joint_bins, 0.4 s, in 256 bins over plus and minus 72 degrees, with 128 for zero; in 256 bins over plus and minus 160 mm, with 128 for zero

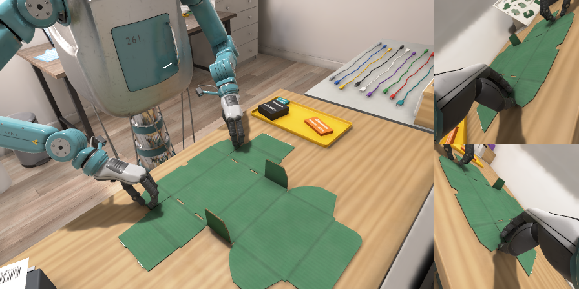R joints 7 66 -40 116 22 -24 33, 408 -265 19, 21 11 -97, 85 47 24, 14, tips 12 32 124, 21 61 125, 4 61 125. L joints 13 26 -45 116 5 -53 24, 414 56 20, 21 -13 -97, -83 50 -25, 15, tips 13 -31 125, 21 -61 125, 4 -61 126. Torso joints 350. Base. Camera 901 -465 537, -59 54 -60, 72 69 -8

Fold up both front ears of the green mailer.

128 131 129 132 130 128 130 41 130 129 128 128 128 128 128 128 128 130 129 127 132 129 125 130 37 128 127 127 128 128 128 128 128 128 128 128 128 128
